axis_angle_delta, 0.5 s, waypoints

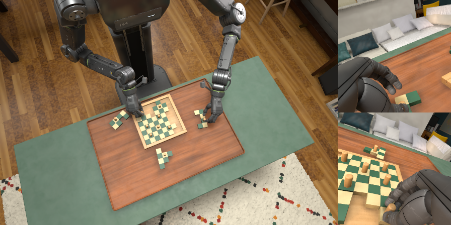R 384 -115 40, 25 24 -94, 90 -42 13, 6, tips 13 29 105, 20 48 105, 5 48 106, -8 34 52, -18 34 47. L 531 161 56, 13 -48 -87, -98 9 -20, 23, tips 12 -22 105, 20 -57 106, 5 -57 105, -8 -34 55, -18 -33 50. Base. Camera 742 -147 1008, -30 15 -94, 39 92 3

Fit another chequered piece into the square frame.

right position: 0.0 -0.1 0.1; rotation: -0.58 -0.48 -0.66 0.3; gripper: 0.9; thumb: 0.0 -0.2 0.0; index: 0.0 0.2 0.0; middle: 0.0 0.2 0.0; ring: 0.0 0.0 -0.1; little: 0.0 0.0 0.0
left position: 0.1 0.1 -1.9; rotation: 0.14 -0.26 -0.96 0.1; gripper: 0.7; thumb: 0.0 -0.9 0.0; index: 0.0 0.9 0.0; middle: 0.0 0.7 0.0; ring: 0.0 0.0 0.0; little: 0.0 0.0 -0.1
base: 0.0 0.0 0.0
